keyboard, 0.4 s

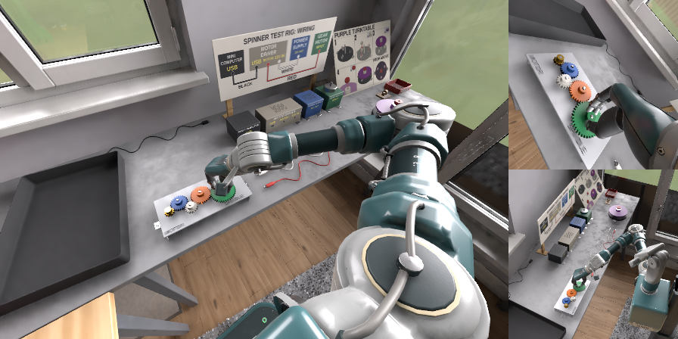R -99 492 338, -1 100 1, -86 -1 50, 14, tips 14 31 125, 23 59 126, 7 61 126, -10 43 56, -22 41 51. Base. Camera 555, 0 77 64, 100 0 0

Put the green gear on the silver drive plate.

> w1 x14 thumb -1 -12 4 index 2 8 3 middle 0 6 2
